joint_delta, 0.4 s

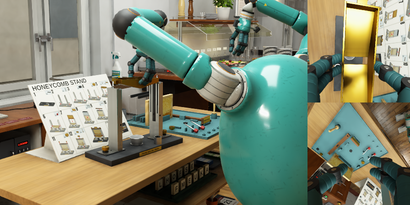R joints 129 94 -80 100 -63 97 62, 428 -320 366, 26 15 -95, -90 40 -18, 38, tips 0 -28 145, 12 27 147, -12 27 147. L joints 129 62 -90 100 -74 103 69, 461 206 279, 13 32 -94, 98 11 18, 52, tips 0 34 145, 12 -34 147, -12 -36 147. Torso joints 469. Base. Camera -729 1108 480, 76 -63 -19, -64 -77 0

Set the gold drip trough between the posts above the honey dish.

R500500500500500500500501t500500500i500500500m500500500 L493497497510494495509485t500481495i500517496m500517497
